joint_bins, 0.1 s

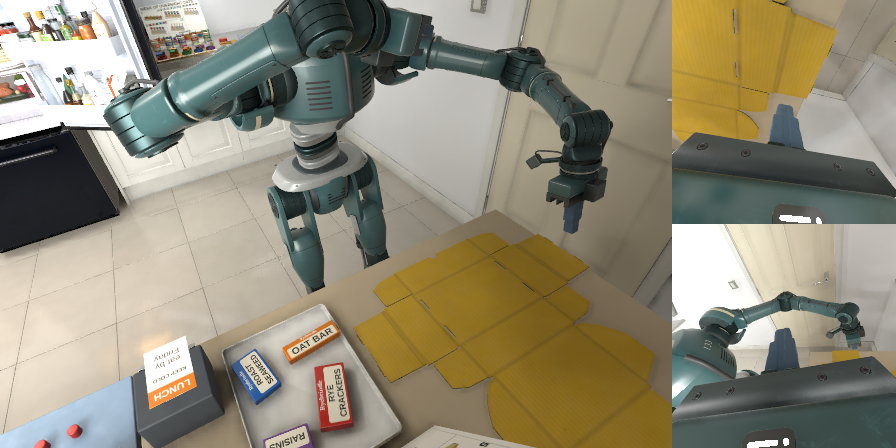R joints 104 44 -77 93 -19 62 -49, 415 -27 1379, -22 94 -25, 97 21 -9, 0. L joints 78 38 -82 74 74 -79 33, 598 248 983, 20 0 -98, 6 100 1, 0. Torso joints 474. Base. Camera 866 -446 1513, -69 36 -63, 52 85 -8

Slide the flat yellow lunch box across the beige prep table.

123 129 128 125 137 108 145 0 124 118 129 107 126 138 118 0 128 128 128 128
